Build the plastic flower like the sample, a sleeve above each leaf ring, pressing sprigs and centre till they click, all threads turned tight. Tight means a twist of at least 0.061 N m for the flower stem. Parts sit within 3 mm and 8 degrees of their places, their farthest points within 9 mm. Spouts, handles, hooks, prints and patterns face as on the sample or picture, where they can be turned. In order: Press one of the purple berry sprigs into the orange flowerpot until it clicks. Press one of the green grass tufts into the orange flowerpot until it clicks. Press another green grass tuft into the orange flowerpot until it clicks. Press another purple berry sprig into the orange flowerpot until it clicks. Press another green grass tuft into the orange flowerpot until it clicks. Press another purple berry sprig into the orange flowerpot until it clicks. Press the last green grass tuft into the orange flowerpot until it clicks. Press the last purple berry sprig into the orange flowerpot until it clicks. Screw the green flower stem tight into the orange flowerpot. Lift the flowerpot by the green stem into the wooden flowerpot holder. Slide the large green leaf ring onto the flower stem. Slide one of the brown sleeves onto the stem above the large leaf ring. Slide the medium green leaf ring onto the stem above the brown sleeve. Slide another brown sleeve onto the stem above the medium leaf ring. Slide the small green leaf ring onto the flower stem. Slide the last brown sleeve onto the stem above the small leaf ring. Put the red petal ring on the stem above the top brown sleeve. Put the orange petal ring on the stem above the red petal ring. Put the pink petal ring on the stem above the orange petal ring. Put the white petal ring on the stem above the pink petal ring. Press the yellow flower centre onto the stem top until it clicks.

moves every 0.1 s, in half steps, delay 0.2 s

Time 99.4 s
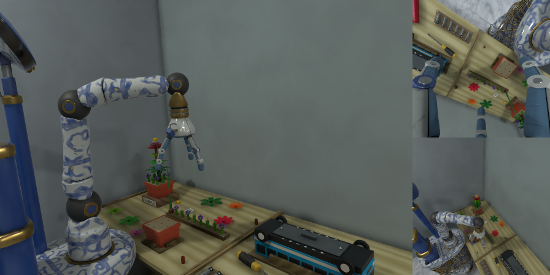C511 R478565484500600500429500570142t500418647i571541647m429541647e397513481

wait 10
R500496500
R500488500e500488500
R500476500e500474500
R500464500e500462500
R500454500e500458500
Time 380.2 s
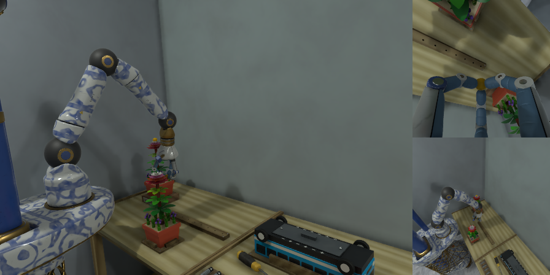C511 R451595552489599512430484570015t500484632i513508633m487507632e408476511

R494434412
R492436412
R492440414
R493450422
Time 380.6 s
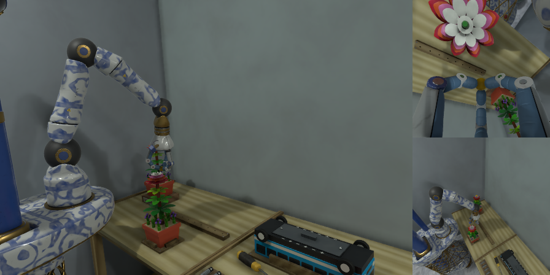C511 R450581534489599512430484570015t500484632i513508633m487507632e396470499

R496462434
R497482452
R498498470
R501506486t500507496i490494493m508496495
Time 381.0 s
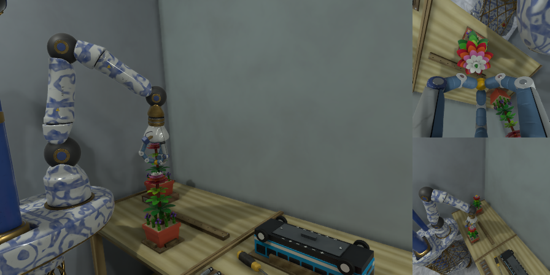C511 R449572518489599511430484570015t500484632i513508633m487507632e388468494

R501506496t500505497i492495495m507497496
hold
R500500500
R502500500
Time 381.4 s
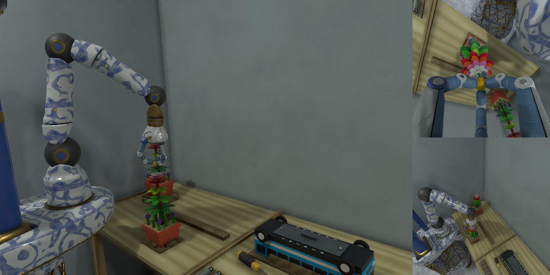C511 R449573515489599511430484570015t500484632i513508633m487507632e388468494

hold
hold
hold
hold
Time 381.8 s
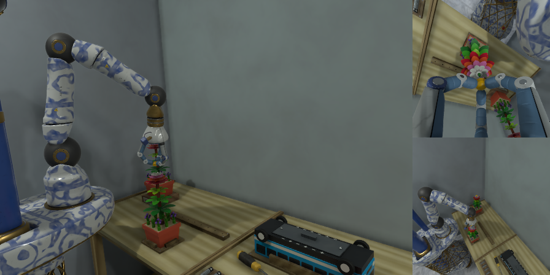C511 R449573515489599511430484570015t500484632i513508633m487507632e388468494

R500508500498498498500
R500516500495498495500
R500520502
R500520500
R500518500
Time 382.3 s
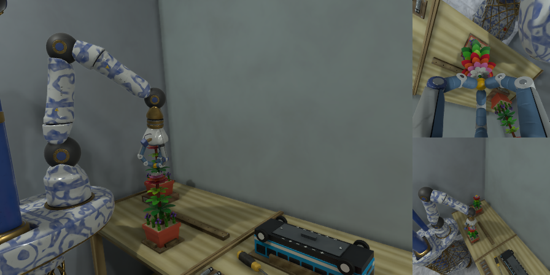C511 R449576515491599508429487569015t500484632i513508633m487507632e389468494

R500512500
R500508500
R500508500
hold
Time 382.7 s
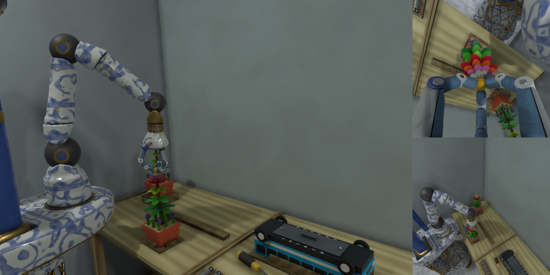C511 R449579515491599508429487569015t500484632i513508633m487507632e391469495

hold
hold
Rt500503498i496497497m503498498
Rt500501500i499500500m501500500
Rt500499500i501500500m499501500
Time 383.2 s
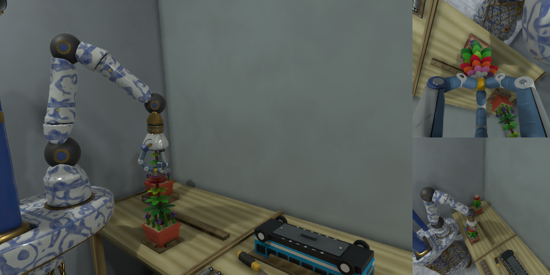C511 R449579515491599508429487569015t500484632i513508633m487507632e391469495

Rt500498500i502501500m498501500
Rt500497500i502501500m498501500
Rt500497500i503502500m497502500
hold
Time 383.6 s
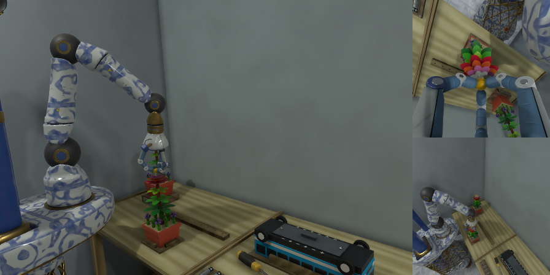C511 R449579515491599508429487569019t500482632i515509633m486508633e391469495

Ri502502500m497502500
Rm498501500
Ri501500500
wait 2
R500494498
R500486498497500496500
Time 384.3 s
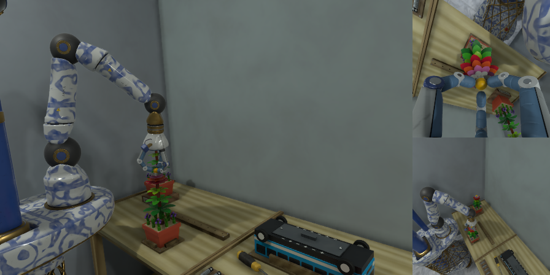C511 R449579515491599508429487569025t500480632i518510633m482510633e391469495

R500484500495500495500t500505500i495497500m504497500
R500486500493500493500
R500492500490500492500i495497500m504497500
R498496502490500490500t500504500i495497499m505498499
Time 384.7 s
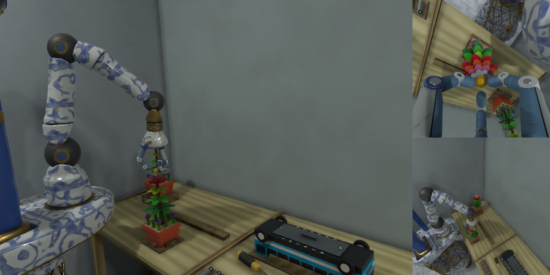C511 R449577515493600506429491570021t500482632i516509633m484509633e388468494

R498500502493500493500i495497500m505498500
R500500500497500496500t500504500i495498500m504498500
Rt500504500i495498500m504498500
Rt500504500i495497500m504497500
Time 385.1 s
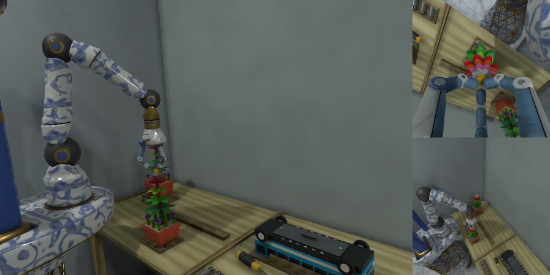C511 R449576515499600500428499570009t500487632i510506633m489507633e386468494

Rt500504500i495497499m504497500
Rt500505500m504497500
Rt500505500m504498499
R500502500t500501499i497498498m503499498
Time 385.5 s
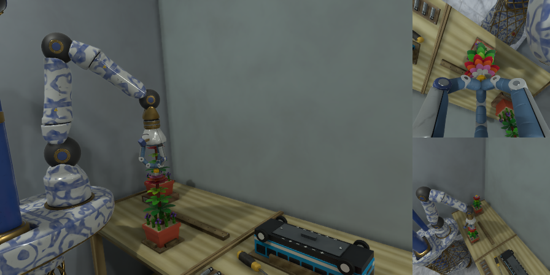C511 R449576515500600500428500570000t500491633i506503634m492504633e385468494

R500506500t500503497i494497496m505497496
R500512500
R500516500500502500500t500503498
R500520500
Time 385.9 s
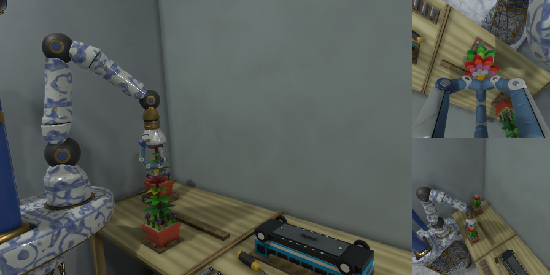C511 R449577515500600500428499570000t500492633i506503634m493504633e386468494

R500524500m505498498
R500526500
R502526500498502502500t500509495i485492491m515492491
R502522500t500516489i477488480m523488481
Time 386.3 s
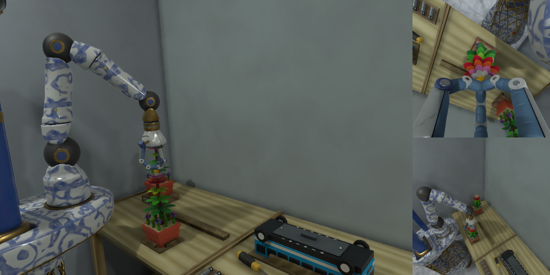C511 R449578515500600501429500570000t500493631i506503631m493503631e387468494

R500516500t500520485i473485473m527485474
R500506500500500500500
R500496500
R500492500t500519484m525486473
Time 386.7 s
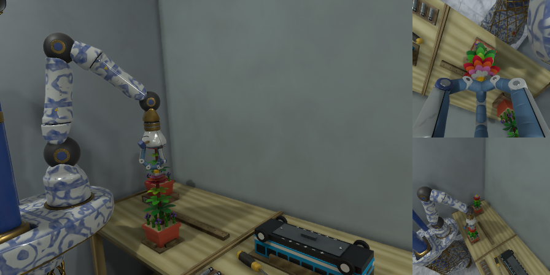C511 R449578515500600500430500571000t500494631i506503631m495503631e386468494

R502490500i473485471m525486472
R500492500t500519483
hold
hold
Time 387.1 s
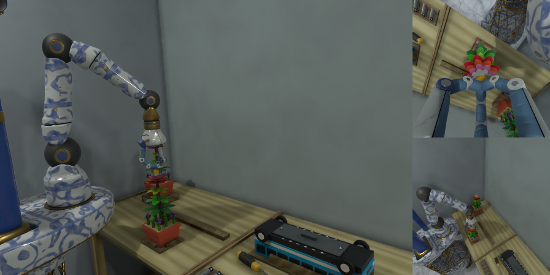C511 R449576515500600500430500571000t500494632i505503632m495503632e385468494

hold
R502490500t500516485i476487474m522487475
R504478497t500503493i490495488m509495488
R511458494t500488500i508506498m491506498
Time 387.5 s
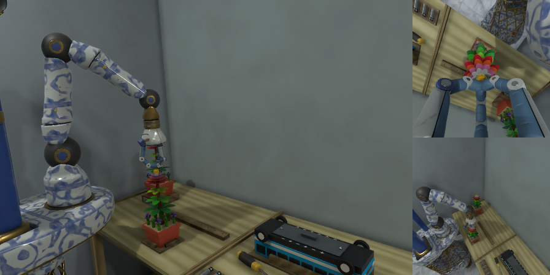C511 R449575515500600500430500571000t500494632i505502632m495503632e385468494

R519440492t500482503i516511501m485511501
R526430489m485510503
R528432489t500491501
R522448490t500498499i504502501m496502501
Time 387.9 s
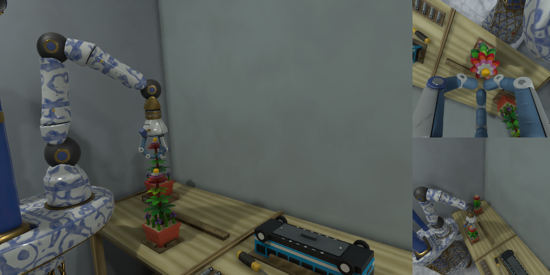C511 R453564514500600500430500571025t500478633i517510632m483510632e382468492

R517466493
R509486496
R504498499t500501500i499499500m500499500
hold
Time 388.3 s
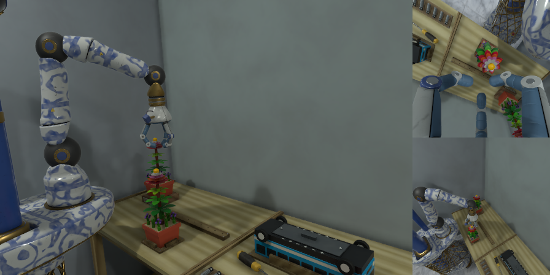C511 R456556512500600500430500571032t500476632i521512633m480512633e382468492

hold
hold
hold
hold
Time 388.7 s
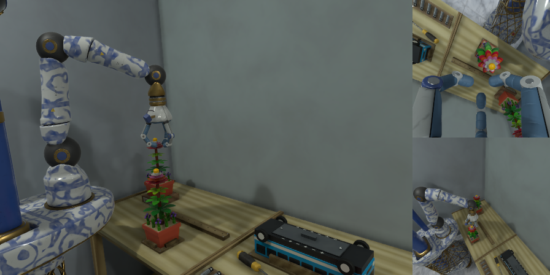C511 R457556512500600500430500571031t500477633i520512633m479512633e382468492

hold
hold
hold
hold
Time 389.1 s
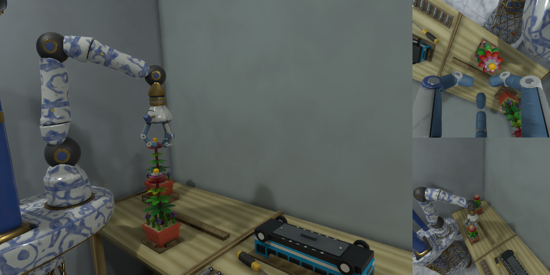C511 R456556512500600500430500571031t500477633i520512633m479512633e382468492

done
